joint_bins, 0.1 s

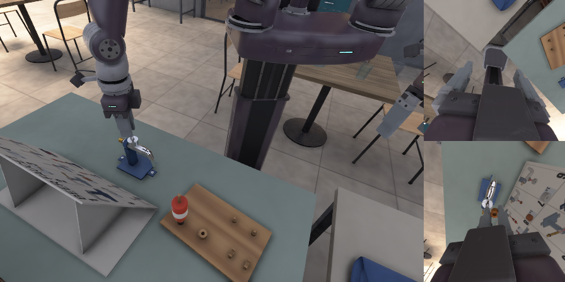R joints 63 35 39 87 0 20 -148, 233 -526 186, 0 0 -100, 100 -9 0, 18. L joints -17 26 14 111 0 29 17, 406 83 309, 0 0 -100, 0 -100 0, 94. Torso joints 938. Base. Camera 689 -393 583, -70 15 -70, 14 99 7

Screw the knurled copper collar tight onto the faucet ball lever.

130 129 129 128 128 126 126 1 128 128 128 128 128 128 128 255 128 128 128 128
